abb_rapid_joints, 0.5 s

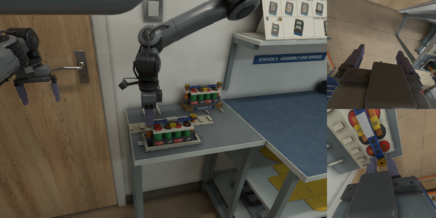R joints 57 50 -104 118 -63 -36 -105, 274 -220 113, 0 0 -100, -97 23 0, 33. L joints 1 -2 -13 106 -5 -107 18, 418 146 174, 0 0 -100, 0 -100 0, 94. Torso joints 583. Base. Camera -325 -77 507, 83 -27 -49, -30 -95 2
T_ROB_R: MoveAbsJ [57.3,50.0,-103.9,117.8,-62.7,-36.3,-105.0], vmax, fine, tool0;
T_ROB_R: g_MoveTo 32.8;
T_ROB_L: MoveAbsJ [0.6,-1.6,-12.9,105.9,-4.8,-106.9,17.6], vmax, fine, tool0;
T_ROB_L: g_MoveTo 94.0;
Set_torso [582.8];
Set_base [0.0,0.0,0.0];

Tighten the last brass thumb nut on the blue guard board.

T_ROB_R: MoveAbsJ [63.2,48.8,-111.2,118.2,-59.3,-34.2,-155.3], vmax, fine, tool0;
T_ROB_L: MoveAbsJ [0.6,-1.6,-12.9,106.1,-4.8,-107.1,17.5], vmax, fine, tool0;
Set_torso [581.6];
Set_base [-0.2,-0.2,0.0];
